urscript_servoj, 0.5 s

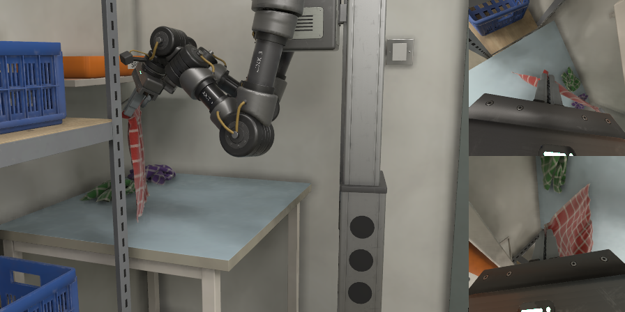R joints 14 -8 -17 118 -19 -96 -63, 537 -66 1100, 58 20 -79, -80 -9 -60, 2. L joints 7 6 -18 134 3 -103 -125, 477 180 1102, 58 -8 -81, 47 -78 42, 2. Torso joints 945. Base. Camera -79 1489 1236, 21 -96 -18, -98 -21 -1
servoj([0.2509, -0.1383, -0.2992, 2.0523, -0.3332, -1.6818, -1.1019]) # right
rq_move(251) # right
servoj([0.1273, 0.1049, -0.3223, 2.3347, 0.0566, -1.8060, -2.1862]) # left
rq_move(249) # left
set_torso([0.945])
set_base([0.000, 0.000, 0.0000])

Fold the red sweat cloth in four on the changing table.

servoj([0.2582, -0.1400, -0.2976, 2.0384, -0.3367, -1.6691, -1.1112]) # right
rq_move(248) # right
servoj([0.1218, 0.1072, -0.3163, 2.3376, 0.0609, -1.8009, -2.1825]) # left
rq_move(248) # left
